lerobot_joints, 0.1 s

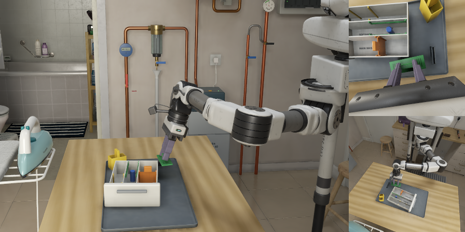R joints -42 97 85 119 100 89 97, 712 -120 78, 31 3 -95, 10 -99 0, 29. Torso joints 575. Camera 850 1208 604, -12 -95 -28, -99 12 1
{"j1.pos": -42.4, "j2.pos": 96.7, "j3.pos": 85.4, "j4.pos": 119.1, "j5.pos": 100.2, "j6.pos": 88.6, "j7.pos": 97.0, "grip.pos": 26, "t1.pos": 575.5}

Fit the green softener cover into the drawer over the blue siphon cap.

{"j1.pos": -42.6, "j2.pos": 97.3, "j3.pos": 82.5, "j4.pos": 110.7, "j5.pos": 95.6, "j6.pos": 88.8, "j7.pos": 110.2, "grip.pos": 21, "t1.pos": 576.6}
